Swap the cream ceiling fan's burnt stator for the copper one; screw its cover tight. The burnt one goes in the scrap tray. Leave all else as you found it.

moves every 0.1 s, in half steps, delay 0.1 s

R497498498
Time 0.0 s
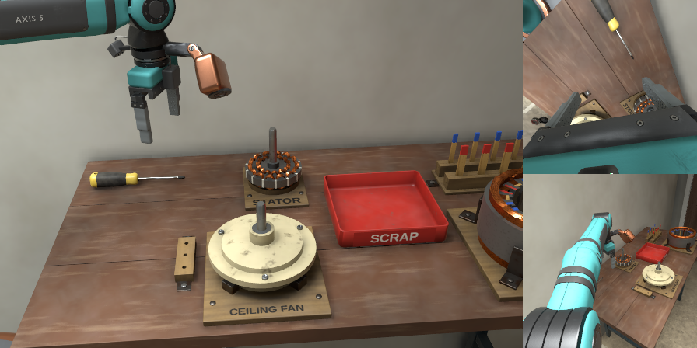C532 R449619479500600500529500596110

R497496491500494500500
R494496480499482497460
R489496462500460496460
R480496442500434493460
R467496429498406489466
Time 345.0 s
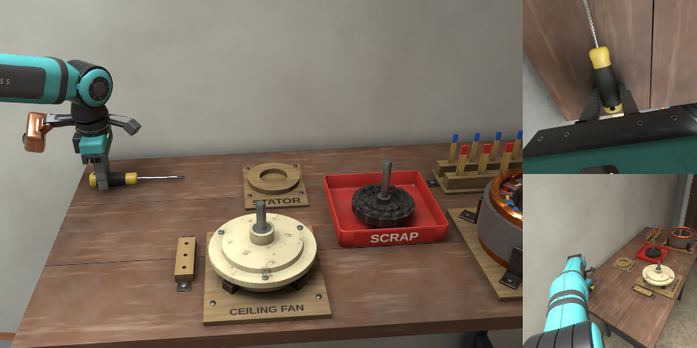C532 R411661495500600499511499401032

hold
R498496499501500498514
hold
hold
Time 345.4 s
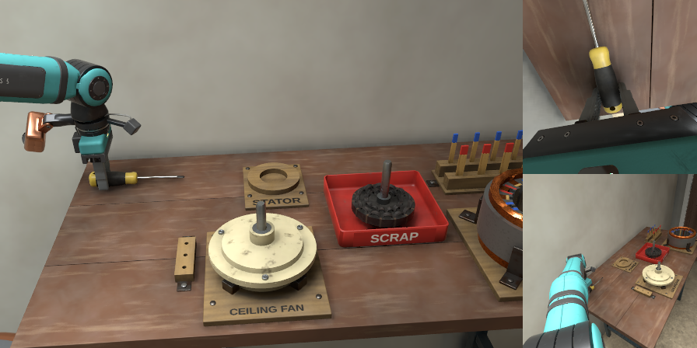C532 R411660495500600499511499401040

R498498499500500500500
R498496499
R498490499
R498478499
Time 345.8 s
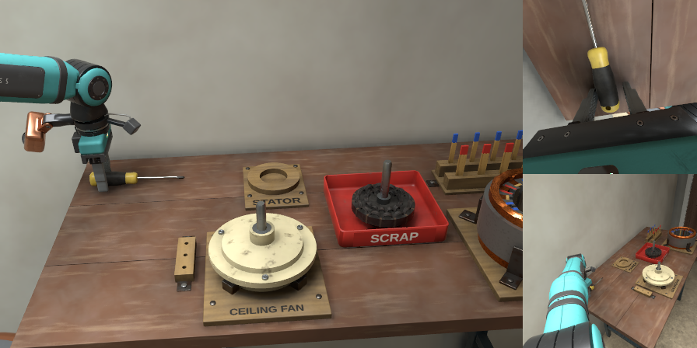C532 R411660495500600500511500401046

R498458499
R497448498
R497448498
R497448498500500500524
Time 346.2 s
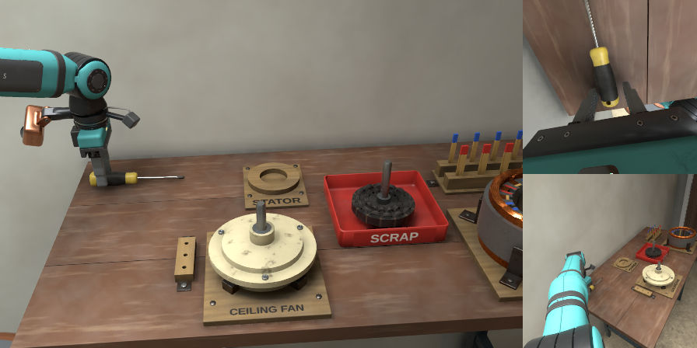C532 R411656494500600500511500401046

R495436497501500498500
R492414490504500498500
R482390479509500494500
R472374465513500491500
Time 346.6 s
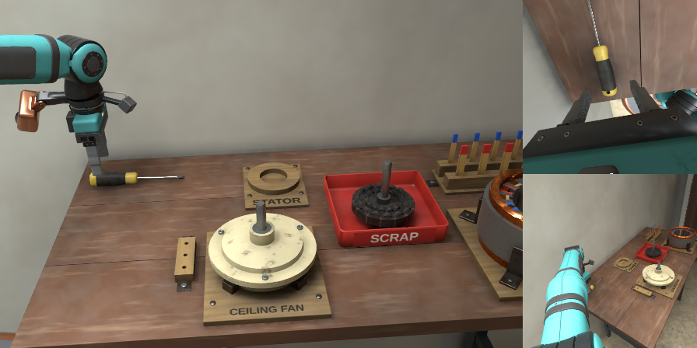C532 R410646494500600500511500401070

R461372449515500488500
R453376436519500486500
R445382427520500484500
R443390425521500482500
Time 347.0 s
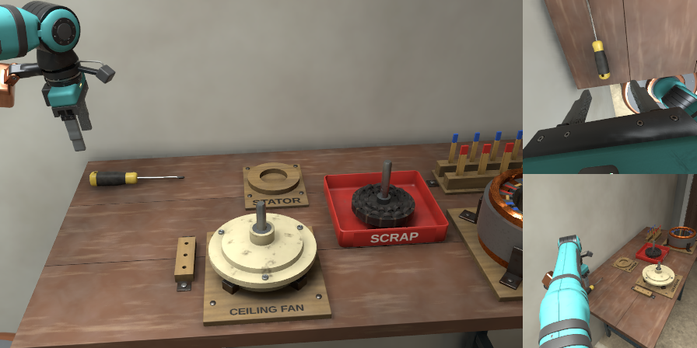C532 R406627488505600508511507401070

R446402432520500484500
R458418447518500488500
R471438464513500491500
R482458479
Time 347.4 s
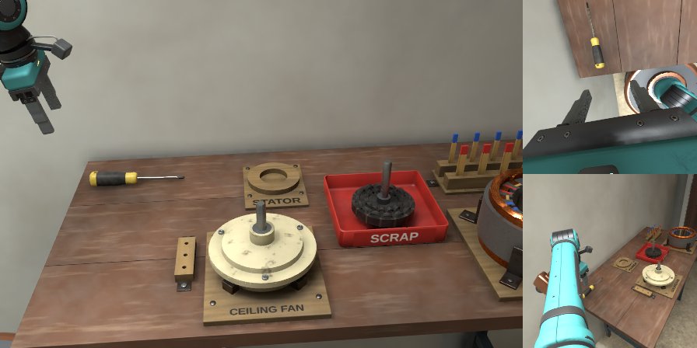C532 R398611477514597519512517402070

hold
R495490497501500498500
hold
hold
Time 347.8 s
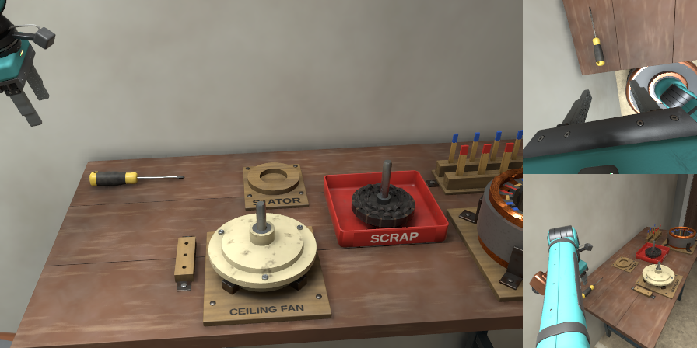C532 R396606474516596522512520403070

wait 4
R501500503
hold
hold
R499498502
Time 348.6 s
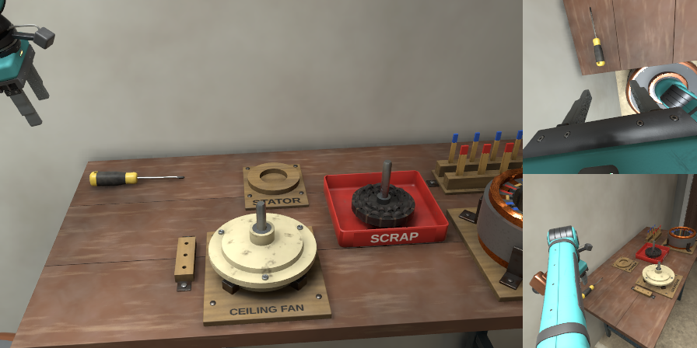C532 R396606474516596522513520403070

hold
hold
hold
hold
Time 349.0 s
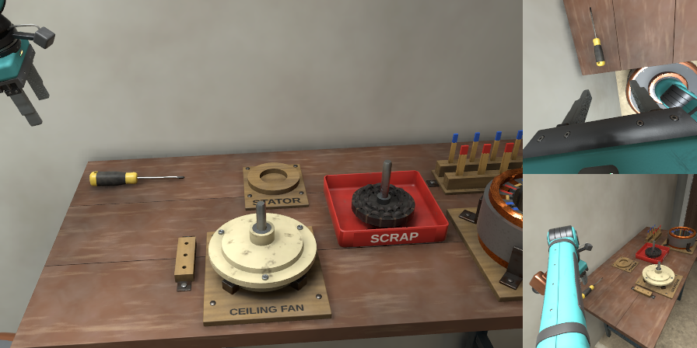C532 R396606474516596522513520403070

hold
hold
hold
hold
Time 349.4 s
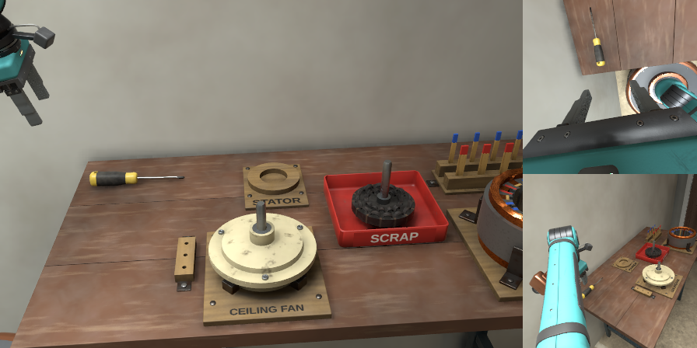C532 R396606474516596522513520403070

done
